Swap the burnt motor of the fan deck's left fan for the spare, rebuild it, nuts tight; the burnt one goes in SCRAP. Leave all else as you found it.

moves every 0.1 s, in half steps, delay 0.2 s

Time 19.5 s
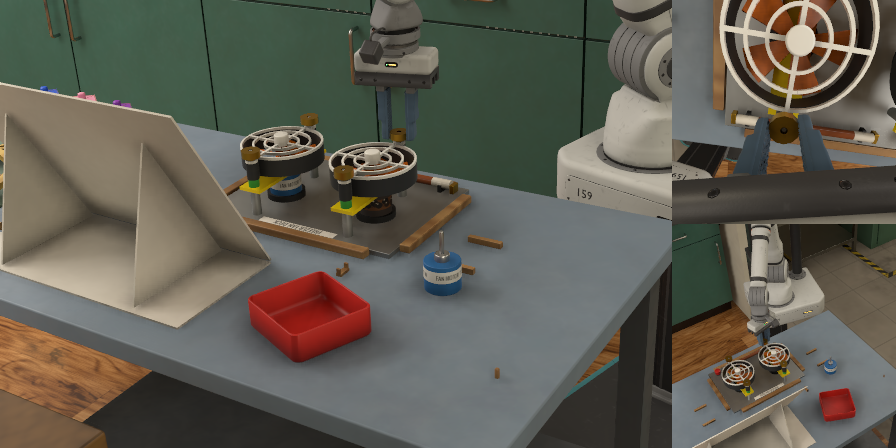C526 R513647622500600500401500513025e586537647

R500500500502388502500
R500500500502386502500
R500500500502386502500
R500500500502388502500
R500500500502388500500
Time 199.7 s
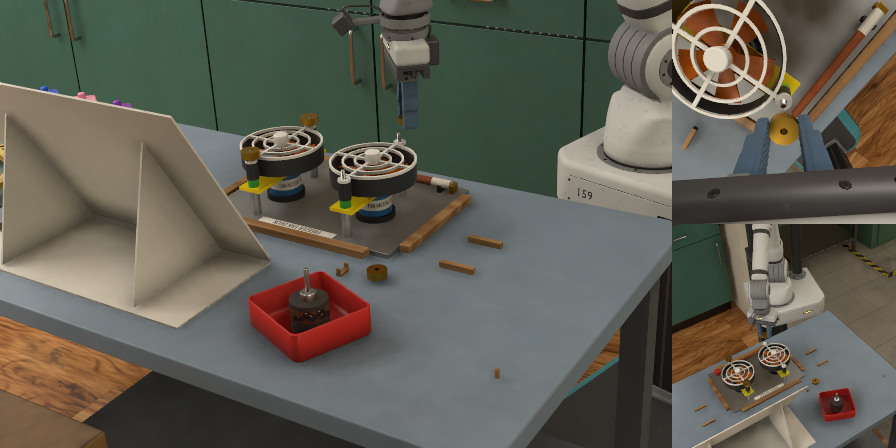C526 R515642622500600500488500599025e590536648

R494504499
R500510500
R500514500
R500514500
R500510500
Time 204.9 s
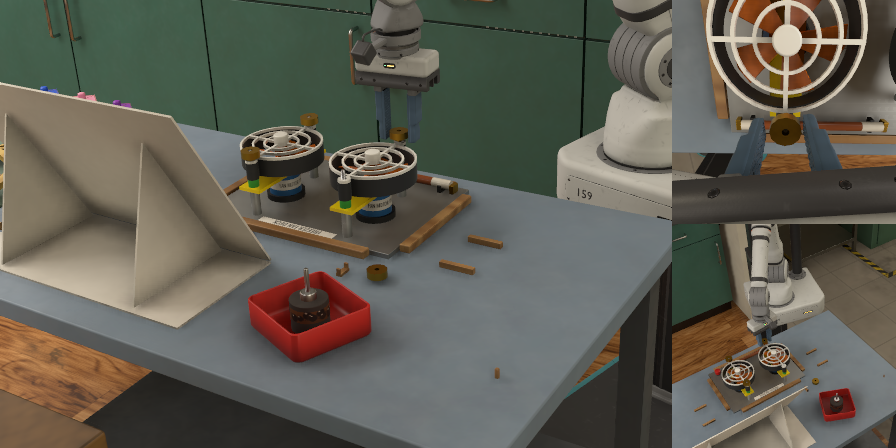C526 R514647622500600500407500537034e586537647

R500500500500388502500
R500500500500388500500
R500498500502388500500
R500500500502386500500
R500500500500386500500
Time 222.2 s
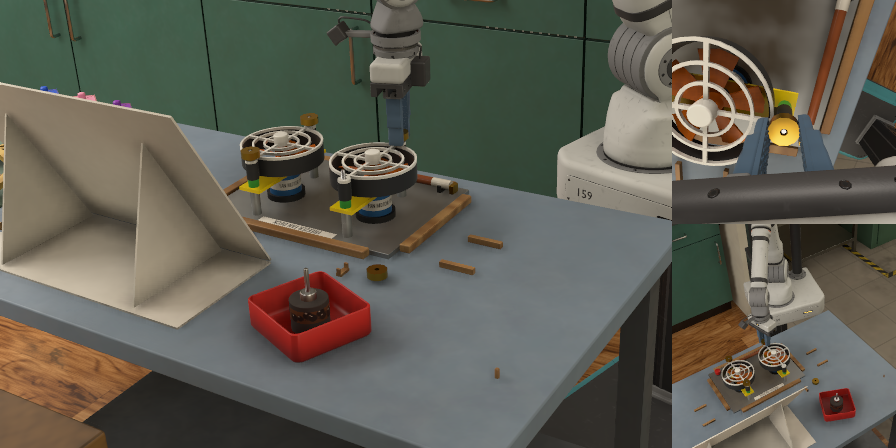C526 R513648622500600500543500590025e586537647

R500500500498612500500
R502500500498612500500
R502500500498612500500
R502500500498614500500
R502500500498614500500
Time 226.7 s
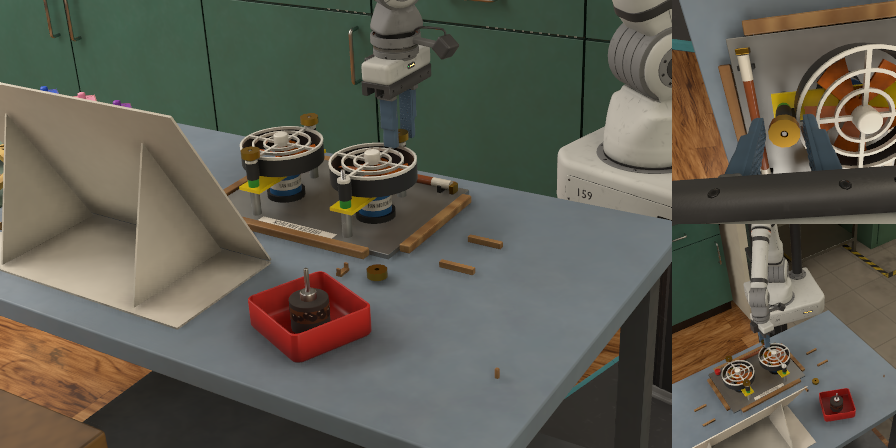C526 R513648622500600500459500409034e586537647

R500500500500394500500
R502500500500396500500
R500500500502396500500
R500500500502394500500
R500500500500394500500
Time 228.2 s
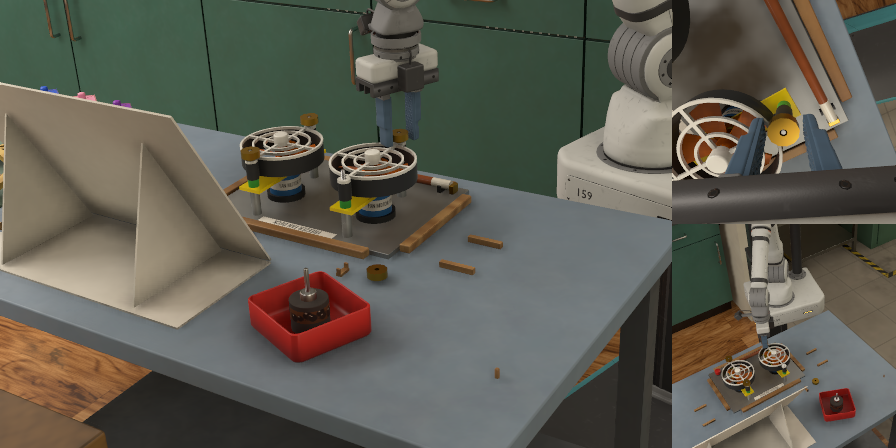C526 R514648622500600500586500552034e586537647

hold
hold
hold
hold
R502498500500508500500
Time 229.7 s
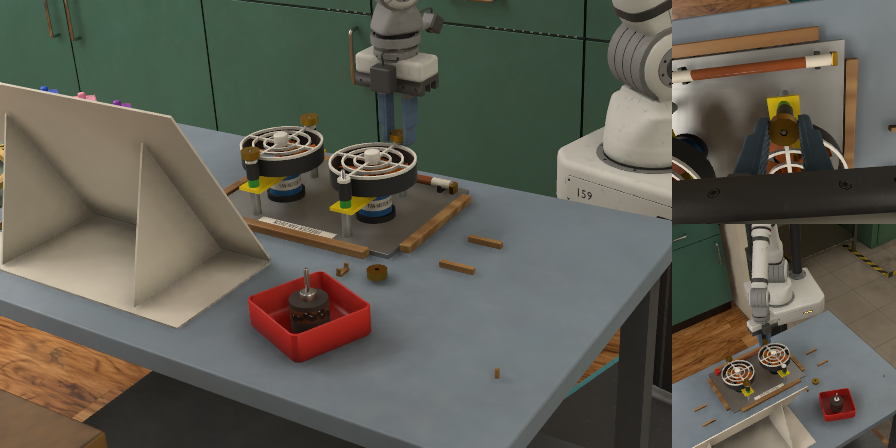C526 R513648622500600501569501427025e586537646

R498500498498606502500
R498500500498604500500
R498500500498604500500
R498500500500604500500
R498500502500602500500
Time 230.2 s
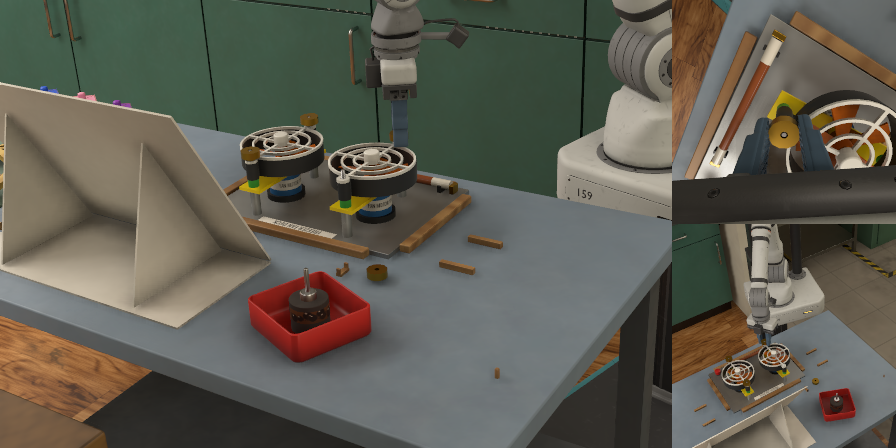C526 R514648622500600500481500402025e586537647

R498500502500604500500
R500500502500604500500
R500500502500604500500
R500500502500604500500
R501500504500600500500
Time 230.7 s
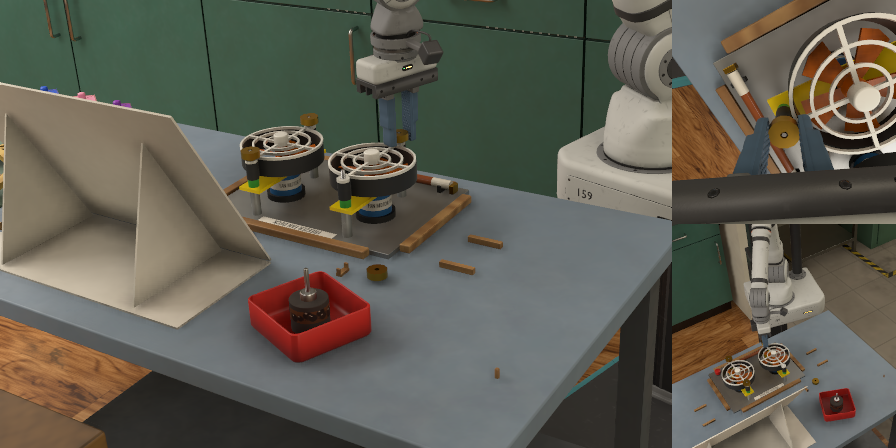C526 R514648621500600500409500459025e586537647

R501500504500584500500
R502500502500570500500
R502500502500562500500
R504500503500560500500
R504500503500560500500
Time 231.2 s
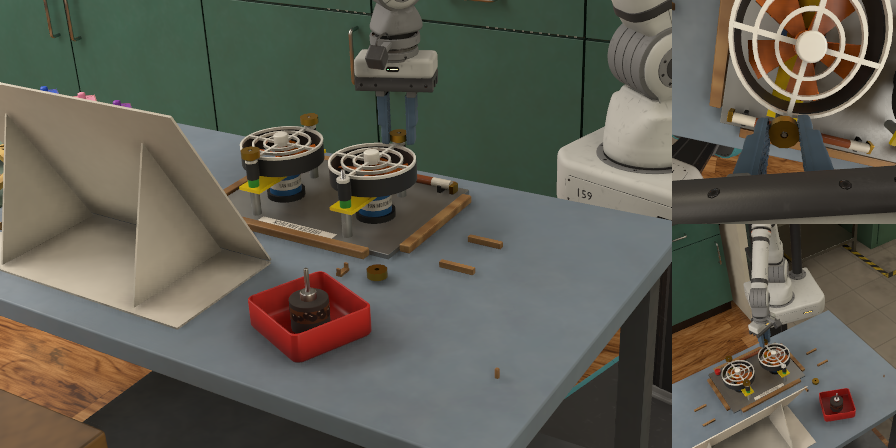C526 R513648621500600500406500535025e586537646

R504500503500562500500
R504500503500562500500
R504500503500558500500
R504500501500538500500
R504500501500516500500
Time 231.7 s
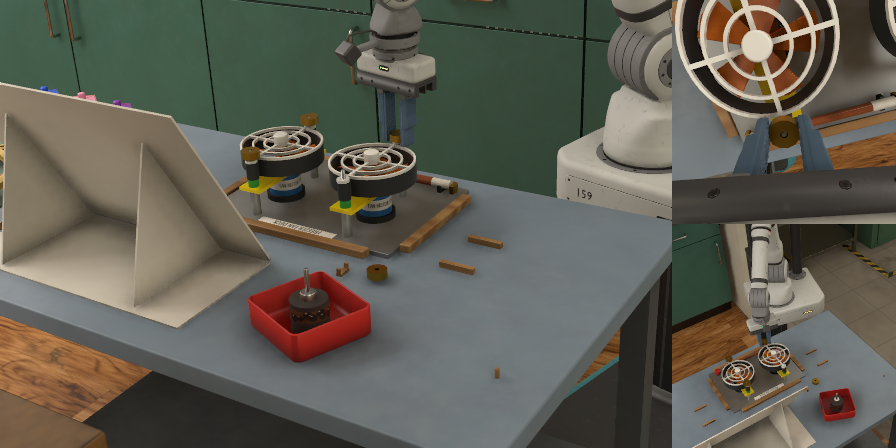C526 R513648621500600500438500578025e586537647

hold
hold
R502500500500504498511
hold
hold
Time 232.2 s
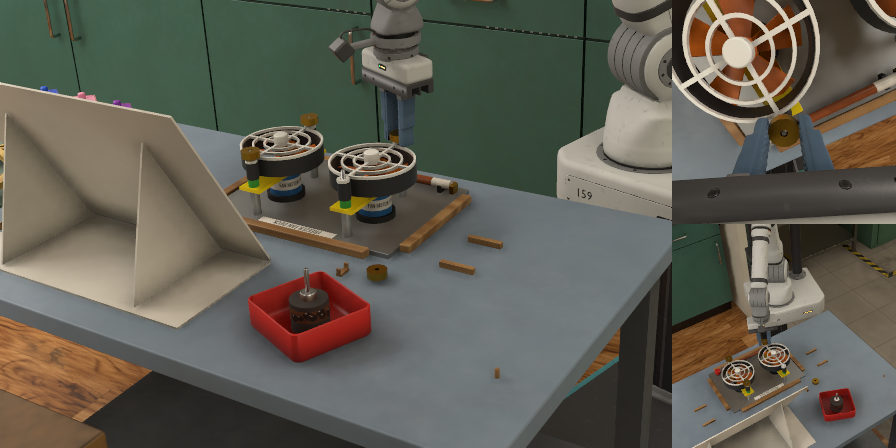C526 R513648622500600500446500584026e586537647

hold
hold
hold
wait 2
R500484500500498502503
R500468498500492502500
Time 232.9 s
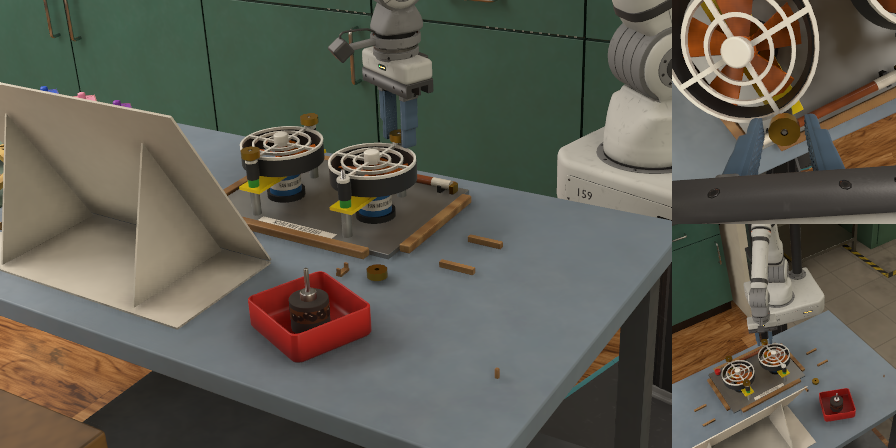C526 R514648622500600500447500585037e586537647

R500464490500480500500
R496470479500470500500
R491480462500466500500
R490486447500464500500
R489496433500462500500
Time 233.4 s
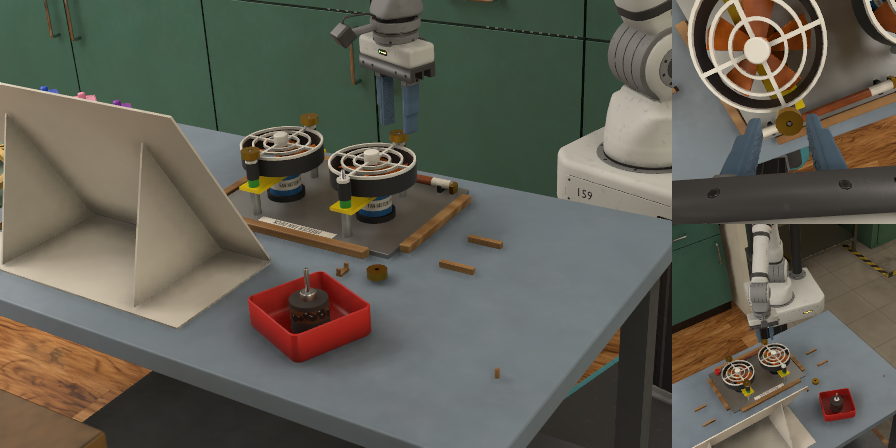C526 R513641618499600500434500575040e588536646

R486502426500462500500
R485506423500464500500
R485510422500464500500
R487516422500464500500
R487520424500464500500
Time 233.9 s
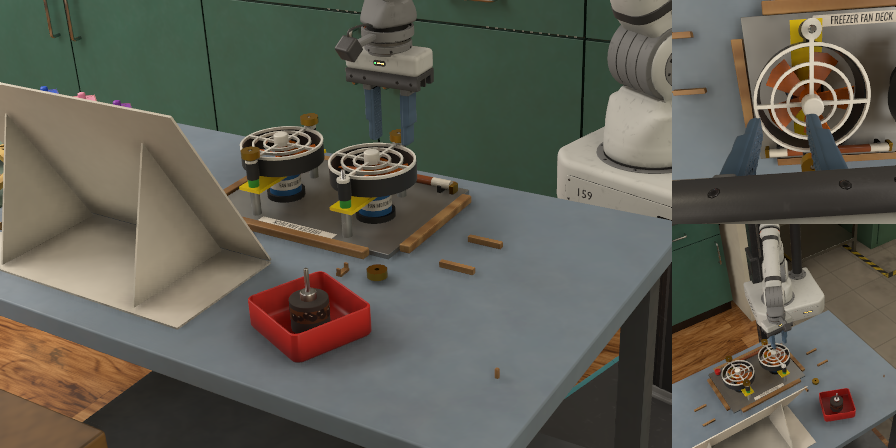C526 R510641602500600500414500551040e583539640

R486522426498464500500
R486526426498464500500
R486530426500464500500
R488534430500464502500
R488538436498462502500
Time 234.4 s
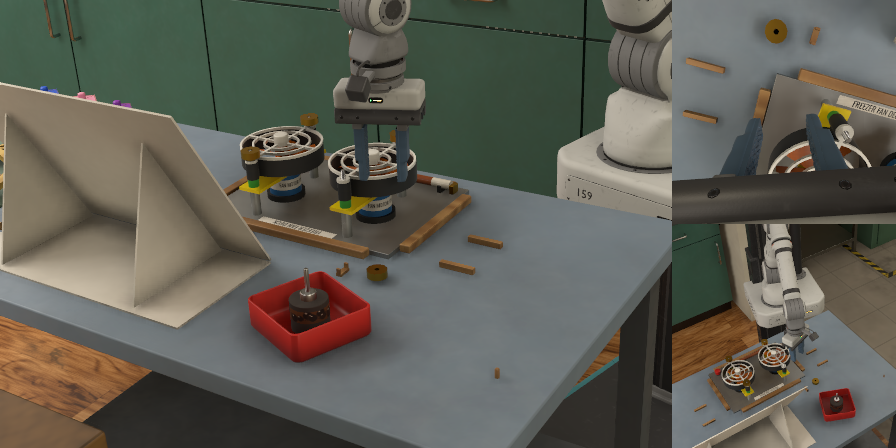C526 R506646581500600500402500519040e573545629

R491542445498462500500
R492542458500464500500
R496540471500464500500
R497532485500464500500
R497524493500466502500
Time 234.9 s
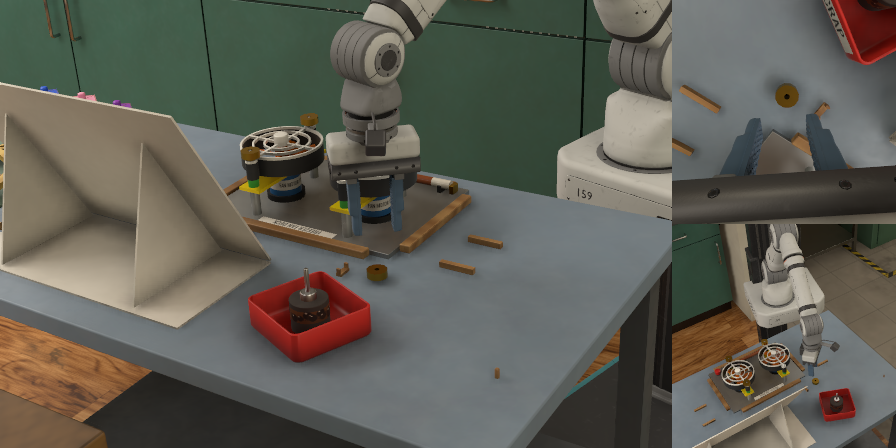C526 R503658564500600500402500481040e565555616

R500512498500480502500
R502502500
hold
hold
R500512502
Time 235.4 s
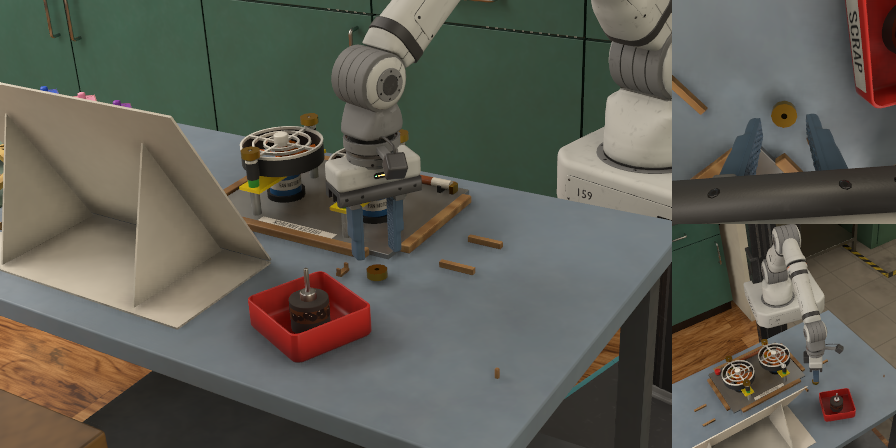C526 R503662563499600500407500463040e564556615

R499524504
R499532504
R500532502
R500528500
R500522500
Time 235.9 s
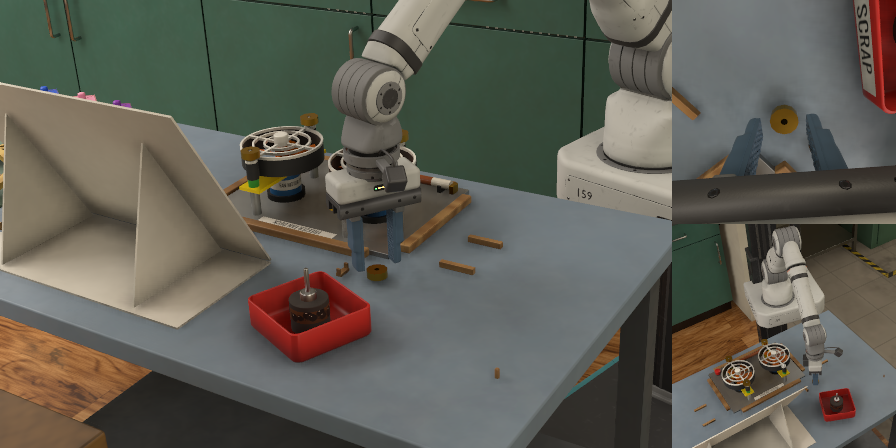C526 R502668563499600500407500463040e562558613

hold
hold
hold
R500500500500498498460
hold
R500500500500500500500
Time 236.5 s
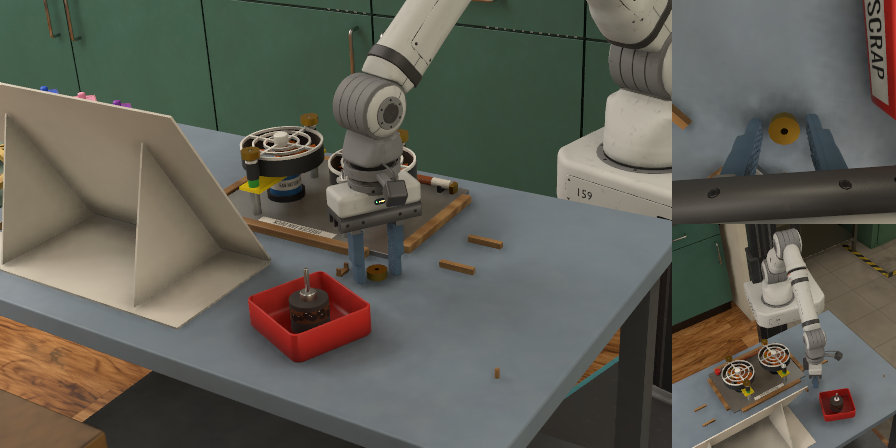C526 R502671563500600500407500463040e561559612

hold
hold
hold
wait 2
R500484502500492500500
R499470504500484500500
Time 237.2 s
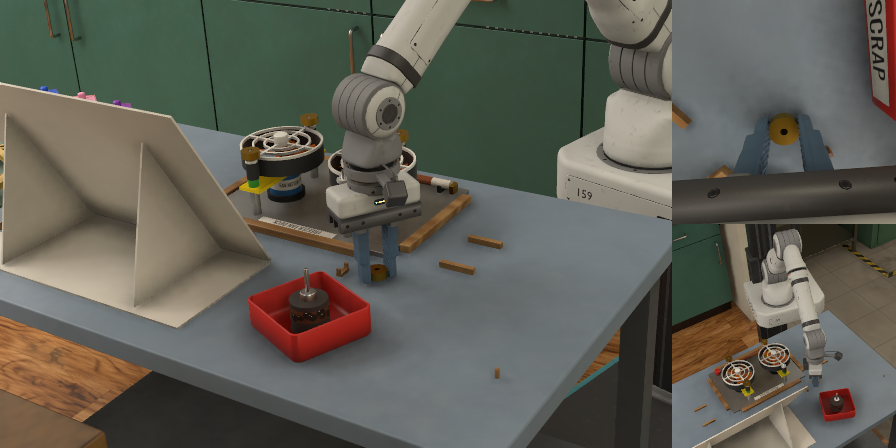C526 R502671563500600500407500462025e561559612

R498456512500474500500
R496448522500468500500
R493440533500466500500
R493436544500466500500
R492438549500466500500
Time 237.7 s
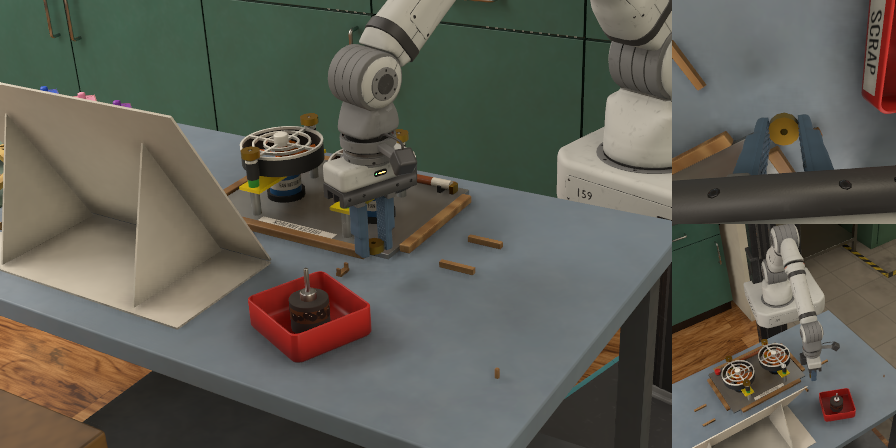C526 R501659568500600500419500441025e564554618

R491440553500466500500
R489444555502464500500
R489448557502464500500
R489458555502466500500
R490468551500466500500
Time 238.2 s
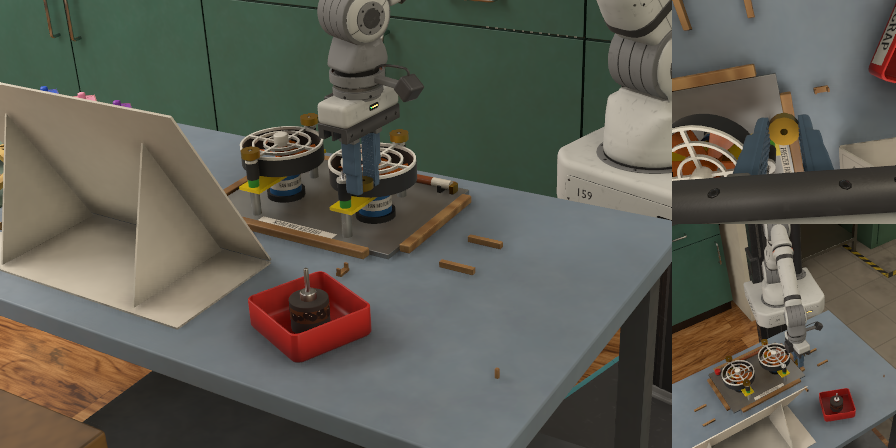C526 R499645580500600500440500420025e569548626

R492482541500466500500
R494496531502466500500
R496508520502466500500
R498516510500460500500
R499512504500434500500
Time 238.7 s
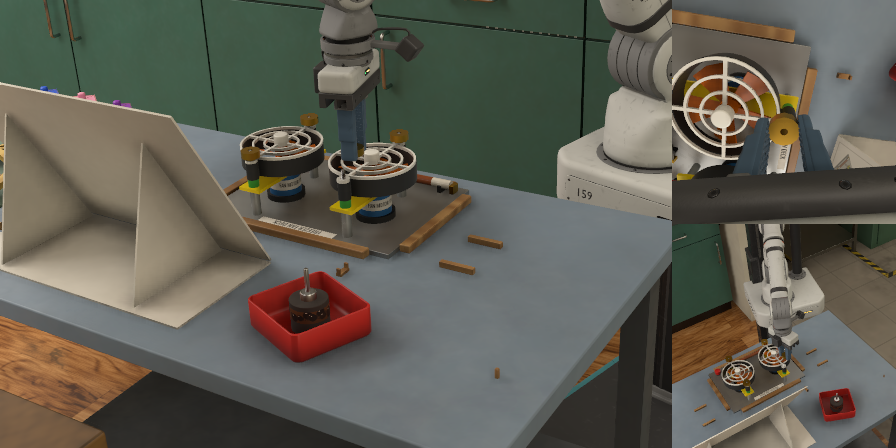C526 R497640592500600500469500405025e572545633

R500504502502408500500
R500498500502396500500
R500498500500394500500
R500500500500392500500
R500500500500392502500
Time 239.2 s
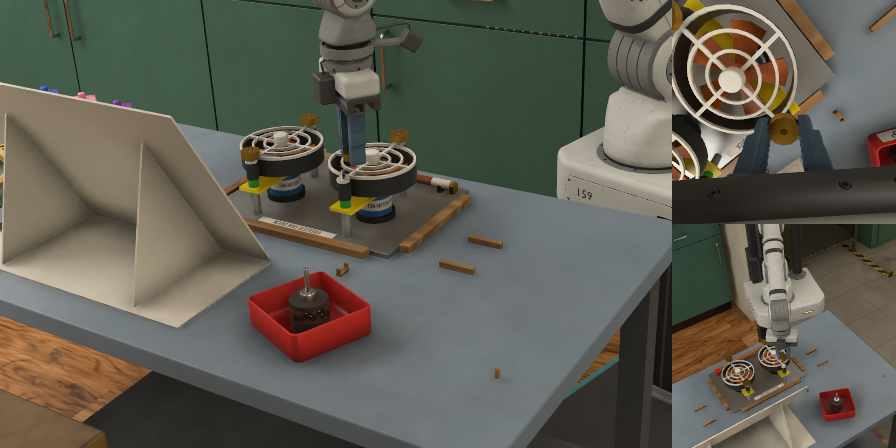C526 R497642592500600500550500413025e571545633

R500500500502392502500
R502498500502392500500
R502498500502392500500
R500500500500392500500
R500500500500392500500
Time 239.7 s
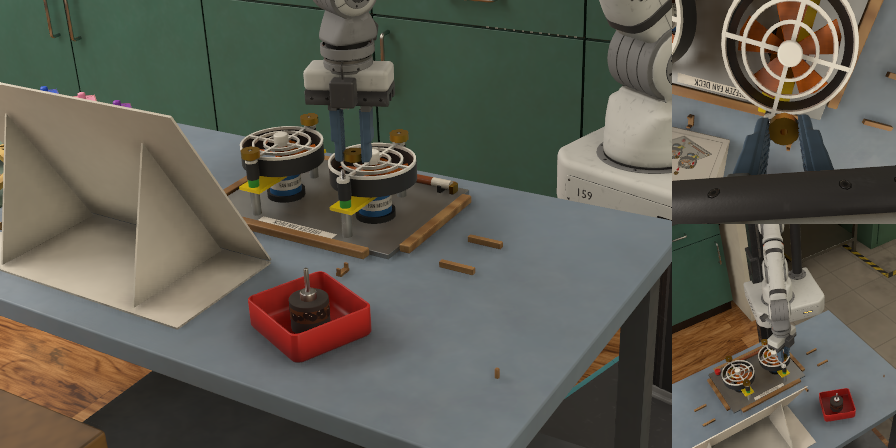C526 R497642593500600500599500486025e571545633

R500500500500394500500
R500498500502392502500
R500498500502392502500
R500498500500392500500
R500500500500392500500
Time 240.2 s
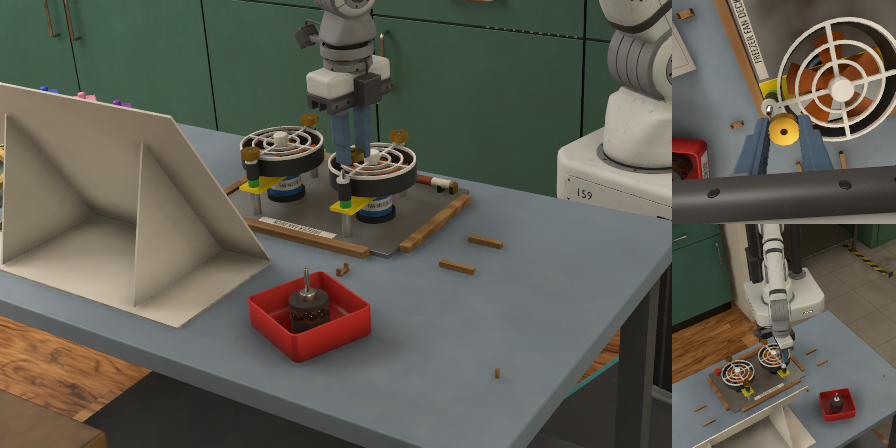C526 R497642592500600500557500582025e571545633

R500500500500392500500
R502500500500400500500
R500500500500438500500
R500498502500476502500
R500498500
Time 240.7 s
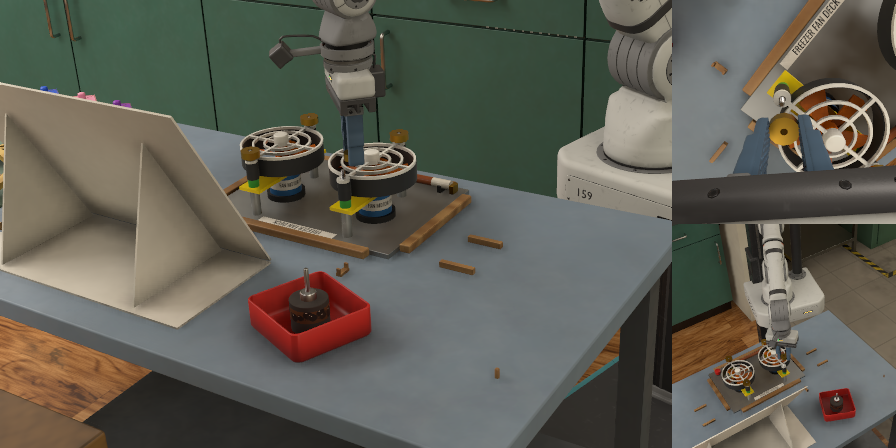C526 R497642592500600500476500597025e571545633

R500498500500500500500
R500500500
R498500500
R490502498
R481504494
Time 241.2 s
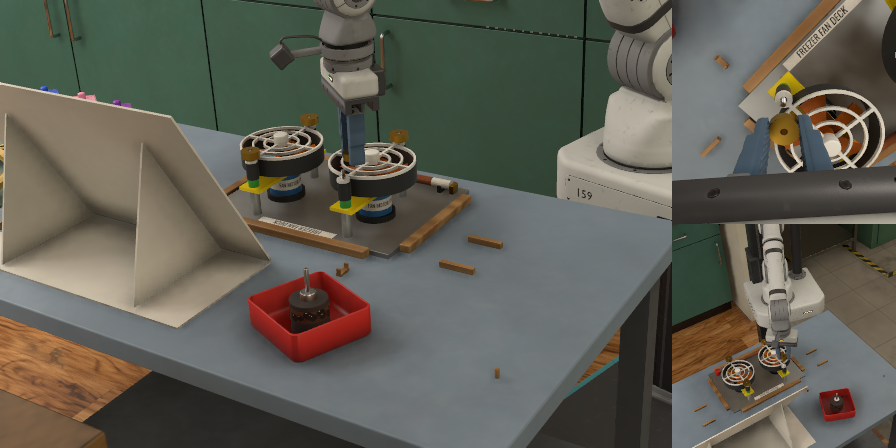C526 R497642592500600500472500596025e571545633

R481502494
R489502496
R494504499
R498510500
R500514500
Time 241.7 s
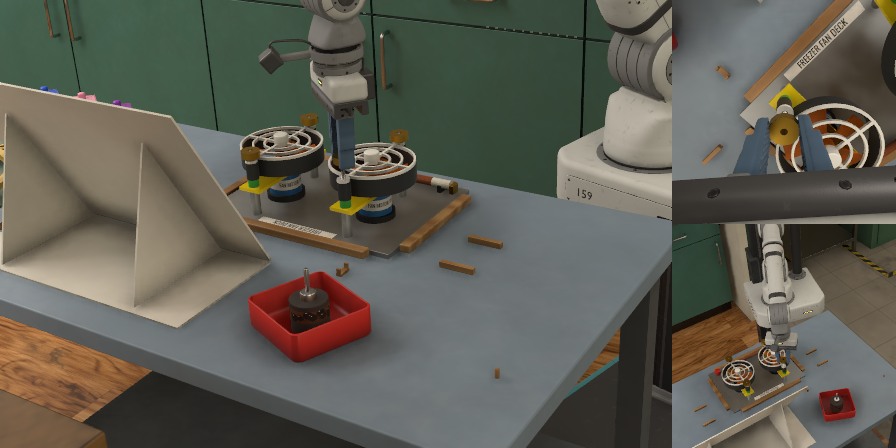C526 R493643591500600500472500596025e568547632

R500514500
R500508500
hold
hold
R500502500
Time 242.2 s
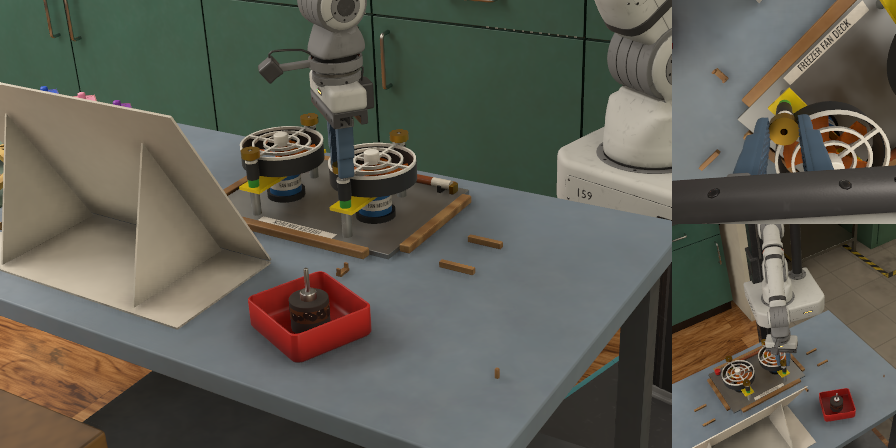C526 R493646591500600500472500596025e567547631

R500506500
R500508500
R500506500500508500500
R500504500500546500500
R500504500500588500500
R500504500498608500500
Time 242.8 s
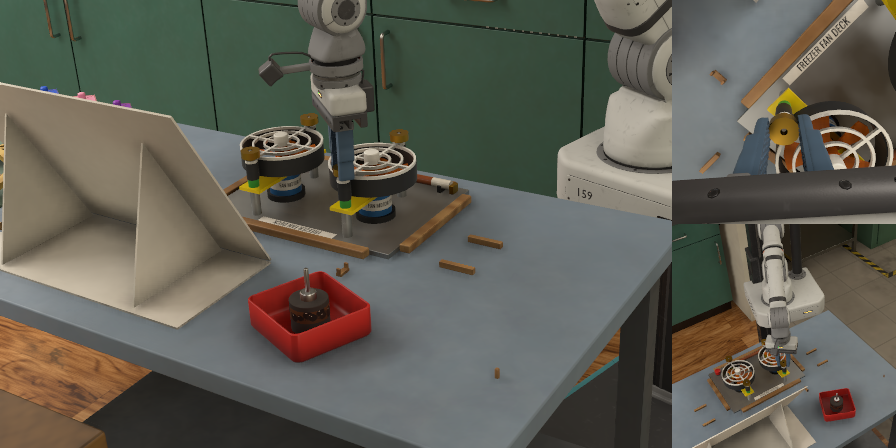C526 R493647591500600500486500599025e566548631

R500504500498614500500
R500504500498614500500
R500504500498614500500
R500504500498614500500
R500504500498614500500
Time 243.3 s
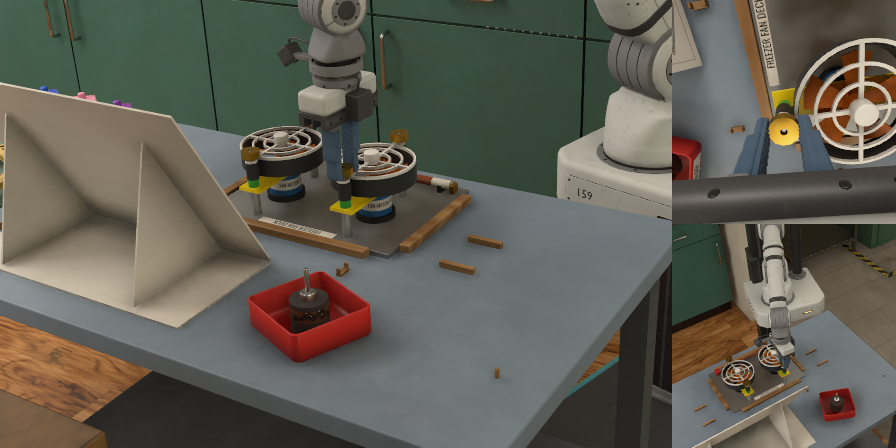C526 R493647591500600501577500564025e566548631

R500504500498614500500
R500504500498614500500
R500504500498614500500
R500504500498614500500
R500504500498614500500
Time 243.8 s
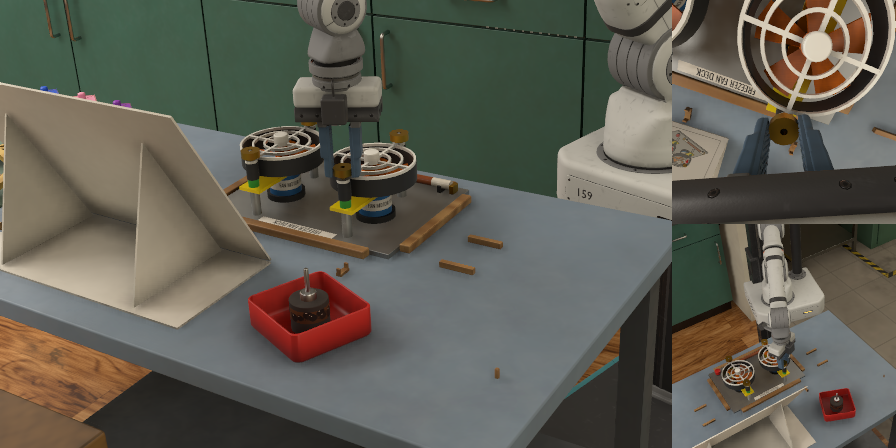C526 R493647591500600501594500465025e566548631

R500504500498614500500
R500504500498614500500
R500504500498614502500
R500504500498614502500
R500504500498614500500
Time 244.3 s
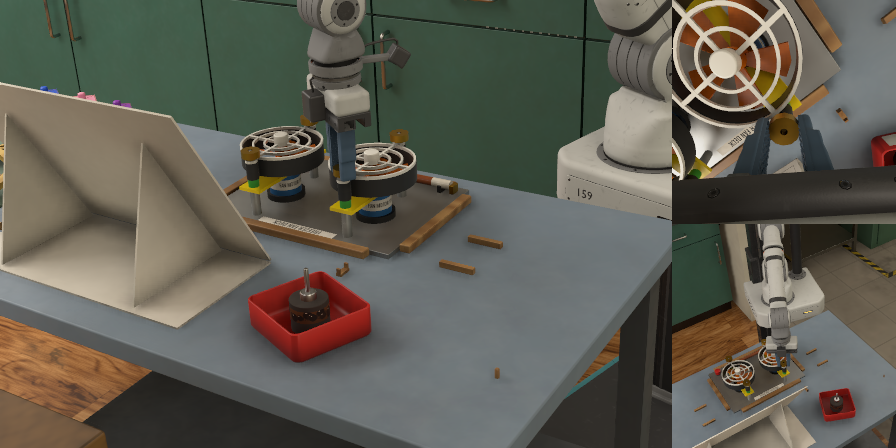C526 R493647591500600501516500401025e566548631

R500504500498614500500
R500504500498614500500
R500504500498612500500
R500504500498612500500
R500504500498614500500
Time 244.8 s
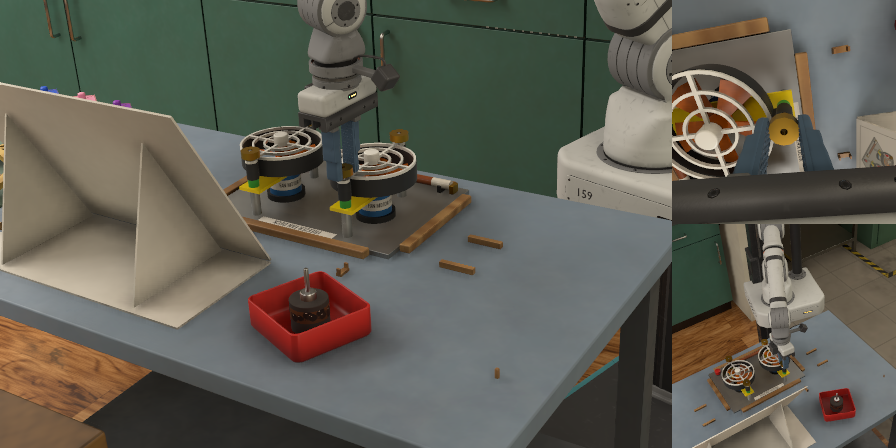C526 R493647591500600501423501436025e566548631

R500504500498614502500
R500506500498614502500
R500506500498614502500
R500506500498614500500
R500506500498606500500
